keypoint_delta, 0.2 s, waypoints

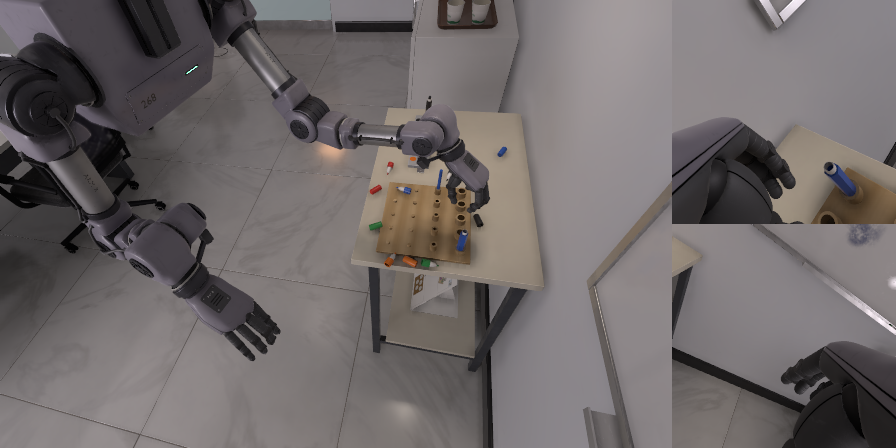R -236 641 295, 0 100 0, 88 0 -47, 96, tips 15 -12 123, 26 105 124, 5 106 125, -16 106 122, -40 102 103. L 255 704 622, 0 100 1, -82 -1 58, 29, tips 15 -24 124, 22 -69 125, 5 -69 125, -11 -40 66, -27 -37 60. Base. Camera 849, -8 77 63, 100 10 0

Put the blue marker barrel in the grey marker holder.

R500500500500501500500501500 L498504456501501505501500490t500500500i500500500m500500500r500500500l500500500 B500500500
